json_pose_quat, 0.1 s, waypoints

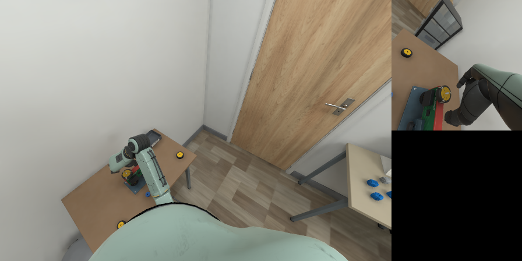R 564 165 197, 33 2 -94, 1 100 2, 48, tips 19 10 149, 19 102 150, 8 53 90, -13 48 80. Base. Head -26 48. Camera 102 -34 863, 61 -29 -74, -43 -90 0
{"arm": {"position": [0.564, 0.165, 0.197], "rotation": [0.168, 0.008, 0.986, 0.011], "gripper": 0.048, "thumb": [0.019, 0.010, 0.149], "index": [0.019, 0.102, 0.150], "middle": [0.008, 0.053, 0.090], "ring": [-0.013, 0.048, 0.080]}, "base": [0.000, 0.000, 0.000], "head": [-0.447, 0.832]}

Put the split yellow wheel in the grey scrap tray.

{"arm": {"position": [0.556, 0.177, 0.197], "rotation": [0.168, 0.015, 0.986, 0.013], "thumb": [0.019, 0.009, 0.149], "index": [0.019, 0.103, 0.150]}, "base": [0.003, 0.000, -0.016]}
